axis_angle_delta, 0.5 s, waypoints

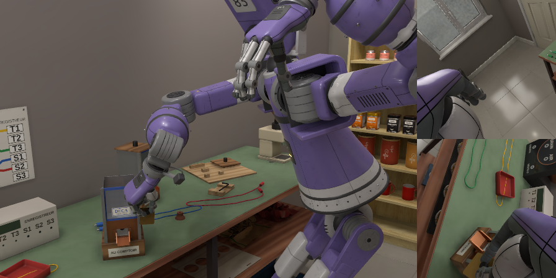R 456 80 158, -18 -55 -82, 94 16 -31, 0, tips 15 38 124, 16 59 125, 6 45 62, -10 44 56. L 224 460 529, 0 0 -100, -82 -57 0, 96, tips 15 12 123, 21 -106 124, 4 -106 125, -13 -107 122. Base. Camera 379 1155 611, -8 -97 -23, -100 9 -2

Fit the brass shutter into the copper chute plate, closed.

right position: 7.3 -2.1 -1.3; rotation: -0.05 -0.54 -0.84 1.5; thumb: 0.2 1.4 -0.5; index: 0.2 -1.4 -0.5; ring: 0.0 0.0 0.0
left position: 0.0 0.0 0.0
